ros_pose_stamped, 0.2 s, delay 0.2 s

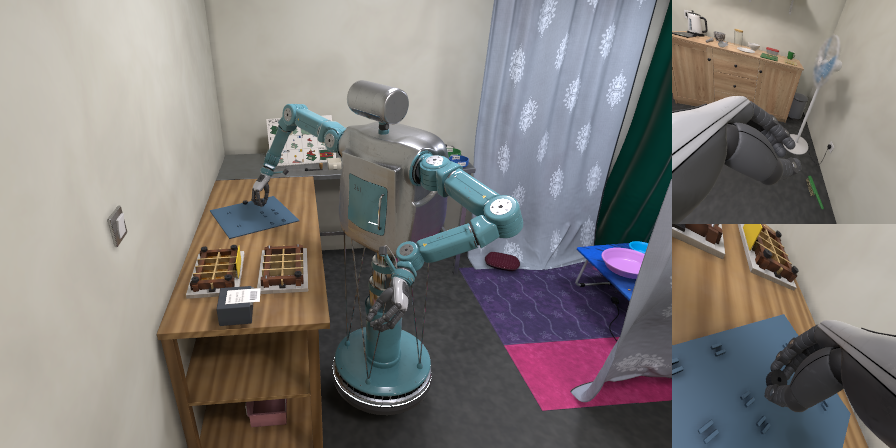R 181 -663 87, 0 -1 -100, 99 17 0, 17, tips 15 29 124, 24 60 125, 6 61 125. L 505 423 222, 78 -25 -57, -31 -95 0, 13, tips 15 -33 124, 21 -61 125, 4 -61 125. Base. Camera 1194 1092 1020, -57 -68 -47, -76 65 -1
right_pose: {position: {x: 0.1810, y: -0.6628, z: 0.0873}, orientation: {x: 0.644, y: 0.765, z: -0.003, w: 0.003}}
right_gripper: {position: 0.0171}
right_thumb: {thumb_x: 0.0154, thumb_y: 0.0286, thumb_z: 0.1241}
right_index: {index_x: 0.0245, index_y: 0.0601, index_z: 0.1252}
right_middle: {middle_x: 0.0057, middle_y: 0.0612, middle_z: 0.1254}
left_pose: {position: {x: 0.5054, y: 0.4229, z: 0.2215}, orientation: {x: 0.876, y: -0.137, z: 0.457, w: 0.074}}
left_gripper: {position: 0.0131}
left_thumb: {thumb_x: 0.0149, thumb_y: -0.0329, thumb_z: 0.1239}
left_index: {index_x: 0.0212, index_y: -0.0611, index_z: 0.1251}
left_middle: {middle_x: 0.0042, middle_y: -0.0610, middle_z: 0.1251}
base: {forward: 0.0000, left: 0.0000, turn_left: 0.000}

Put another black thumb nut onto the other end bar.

right_pose: {position: {x: 0.2352, y: -0.6035, z: 0.0922}, orientation: {x: 0.420, y: 0.907, z: -0.002, w: 0.001}}
right_gripper: {position: 0.0023}
right_thumb: {thumb_x: 0.0171, thumb_y: 0.0470, thumb_z: 0.1183}
right_index: {index_x: 0.0227, index_y: 0.0518, index_z: 0.1222}
right_middle: {middle_x: 0.0060, middle_y: 0.0529, middle_z: 0.1217}
left_pose: {position: {x: 0.5054, y: 0.4228, z: 0.2215}, orientation: {x: 0.876, y: -0.137, z: 0.457, w: 0.074}}
left_gripper: {position: 0.0129}
left_thumb: {thumb_x: 0.0150, thumb_y: -0.0327, thumb_z: 0.1240}
left_index: {index_x: 0.0212, index_y: -0.0608, index_z: 0.1251}
left_middle: {middle_x: 0.0042, middle_y: -0.0604, middle_z: 0.1252}
